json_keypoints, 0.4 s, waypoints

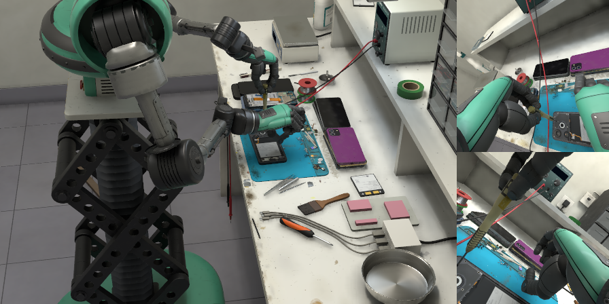R 428 51 815, 61 12 -79, 77 16 62, 16, tips 17 25 106, 17 68 107, 6 44 74, -10 41 66, -21 39 60. L 361 136 904, 6 1 -100, -84 -54 -5, 5, tips 15 -36 124, 23 -55 125, 6 -58 125, -10 -43 56, -22 -41 51. Base. Camera 75 -1509 1888, 9 81 -58, 99 -12 -1
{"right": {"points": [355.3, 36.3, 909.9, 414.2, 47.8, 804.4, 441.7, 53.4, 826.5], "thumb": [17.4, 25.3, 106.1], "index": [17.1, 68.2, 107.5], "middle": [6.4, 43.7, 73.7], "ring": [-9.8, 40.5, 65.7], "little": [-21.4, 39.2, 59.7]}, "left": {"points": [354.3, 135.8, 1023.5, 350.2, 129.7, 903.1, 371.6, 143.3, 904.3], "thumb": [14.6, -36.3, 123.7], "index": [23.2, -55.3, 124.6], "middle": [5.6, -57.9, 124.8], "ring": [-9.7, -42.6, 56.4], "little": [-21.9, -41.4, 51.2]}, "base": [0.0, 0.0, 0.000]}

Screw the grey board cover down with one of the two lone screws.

{"right": {"points": [355.4, 36.1, 910.2, 414.4, 47.6, 804.8, 441.8, 53.2, 826.8], "thumb": [17.4, 24.8, 106.7], "index": [17.3, 68.3, 107.9], "middle": [6.4, 43.7, 73.8], "ring": [-9.8, 40.6, 65.9], "little": [-21.3, 39.4, 59.5]}, "left": {"points": [354.7, 138.1, 1017.9, 352.9, 133.5, 897.6, 369.8, 144.2, 898.6], "thumb": [14.3, -44.8, 120.9], "index": [22.4, -51.6, 123.4], "middle": [5.5, -52.2, 122.1], "ring": [-9.8, -42.7, 56.2], "little": [-21.2, -40.7, 51.7]}, "base": [-0.1, 0.0, 0.000]}
